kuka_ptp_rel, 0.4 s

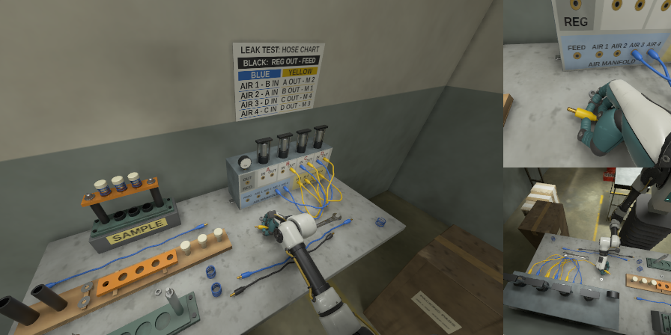R joints 6 18 102 26 -59 37, 519 -267 853, 21 50 -84, 92 -39 0, 2, tips 18 34 106, 18 58 108, 7 44 63, -10 42 56, -22 41 51. Torso joints 379. Base. Head -22 33. Camera 83 -38 1500, 77 -31 -56, -38 -93 0

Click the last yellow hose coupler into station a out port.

PTP_REL {A1 4.01, A2 -4.77, A3 8.49, A4 -20.12, A5 -13.79, A6 17.91}
GRIP(0.0)
SET_thumb({thumb_x -0.3, thumb_y -4.4, thumb_z 3.4})
SET_index({index_x -1.2, index_y 3.2, index_z 2.8})
SET_middle({middle_x 0.0, middle_y 0.3, middle_z -1.6})
SET_ring({ring_x 0.4, ring_y 0.7, ring_z -0.9})
SET_little({little_x -0.5, little_y 1.1, little_z 0.1})
